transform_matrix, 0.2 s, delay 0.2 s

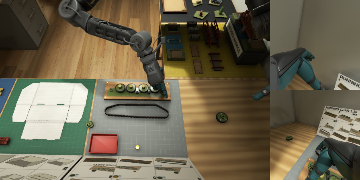R 498 -61 86, -4 42 -91, 100 9 0, 71, tips 15 -12 123, 15 105 124, 6 44 74, -10 40 66. L 751 165 371, 59 -51 -63, -73 -67 -15, 96, tips 15 12 123, 21 -106 124, 4 -106 125, -13 -107 122. Base. Camera 926 -165 748, -52 -3 -86, -2 100 -2
right matrix: -0.083 0.996 -0.039 0.498 0.902 0.091 0.421 -0.061 0.423 -0.001 -0.906 0.086; gripper: 0.071; thumb: 0.015 -0.012 0.123; index: 0.015 0.105 0.124; middle: 0.006 0.044 0.074; ring: -0.010 0.040 0.066
left matrix: 0.348 -0.730 0.588 0.751 -0.547 -0.667 -0.506 0.165 0.762 -0.146 -0.631 0.371; gripper: 0.096; thumb: 0.015 0.012 0.123; index: 0.021 -0.106 0.124; middle: 0.004 -0.106 0.125; ring: -0.013 -0.107 0.122
base: 0.000 0.000 0.000

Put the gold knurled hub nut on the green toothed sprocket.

right matrix: 0.023 1.000 -0.015 0.527 0.925 -0.016 0.380 -0.075 0.379 -0.023 -0.925 0.084; gripper: 0.049; thumb: 0.015 0.005 0.122; index: 0.015 0.092 0.124
